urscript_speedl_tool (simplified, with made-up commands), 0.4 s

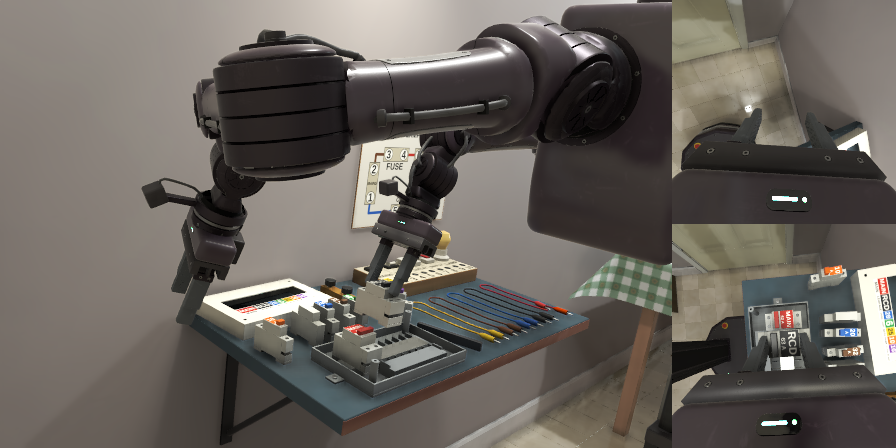R 118 310 953, -33 90 -30, -68 0 73, 44. L -176 301 757, -31 94 12, -35 -23 91, 63. Base. Camera 458, 3 22 97, 99 -12 0

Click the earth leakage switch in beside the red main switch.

right: speedl(in_tool([-0.011, -0.002, 0.031, 0.00, 0.00, 0.00]), a=5)
right: rq_move(185)
left: speedl(in_tool([0.000, 0.000, 0.000, 0.00, 0.00, 0.00]), a=5)
left: rq_move(109)
set_base([0.000, 0.000, 0.000])
